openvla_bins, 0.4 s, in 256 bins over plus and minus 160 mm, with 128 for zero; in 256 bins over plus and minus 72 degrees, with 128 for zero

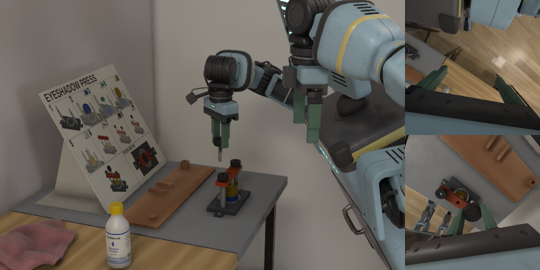R 50 18 1610, 0 95 32, -50 -28 82, 36. L 193 -17 1076, 0 95 31, 4 31 -95, 110. Base. Camera 693, -1 -95 -31

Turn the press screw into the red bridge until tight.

145 130 99 128 88 115 70 128 128 128 128 128 128 255 128 128 128
